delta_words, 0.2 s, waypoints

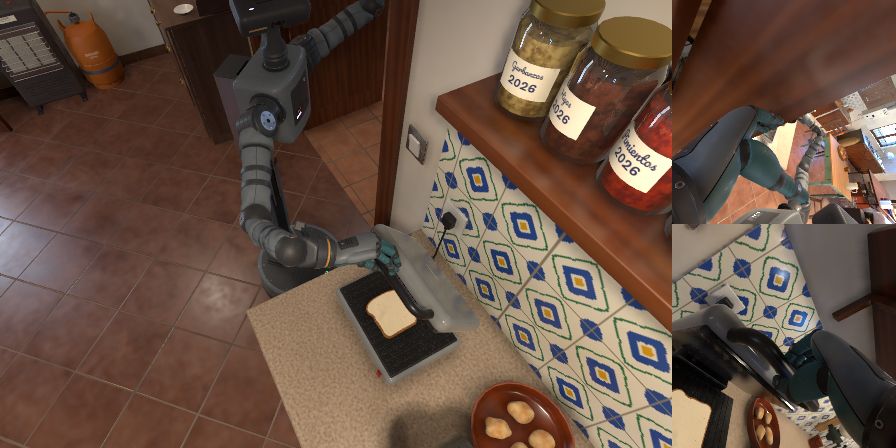R 83 768 434, 61 77 -18, 76 -51 40, 3, tips 17 39 123, 20 55 123, 4 59 125, -13 64 121, -28 56 109. L 88 442 1052, -64 16 -75, -76 -31 57, 96, tips 15 12 123, 21 -106 124, 4 -106 125, -13 -107 122, -28 -104 102. Camera 1071, -3 81 58, 100 3 0

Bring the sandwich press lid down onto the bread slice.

R left 37 down 31 near 18 tipnear 3 cw 1 tipleft 3 close 3t498508497i500500500m500497499r500499500l500500500 L right 0 tipaway 0
